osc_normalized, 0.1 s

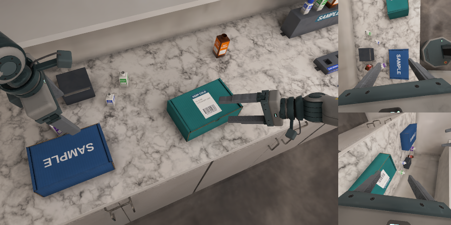R 482 -584 179, 68 54 -50, 40 31 86, 100. L 655 -139 338, 12 -18 -98, -99 8 -14, 100. Base. Camera 267 -146 872, 39 -33 -86, -58 -82 5

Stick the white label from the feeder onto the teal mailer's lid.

[-0.037, 0.004, 0.020, 0.000, 0.000, 0.000, -0.61, 0.000, 0.000, 0.000, 0.000, 0.000, 0.000, -0.56, 0.000, 0.000, 0.000]
